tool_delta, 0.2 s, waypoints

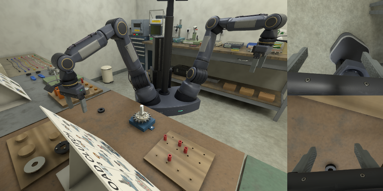R -324 369 538, 0 100 0, -92 0 38, 77. L 619 242 724, 0 100 0, -79 0 -61, 110. Base. Camera 464, -1 49 87, 100 1 0

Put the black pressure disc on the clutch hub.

R554480505500500500500 L500500500 B500500500
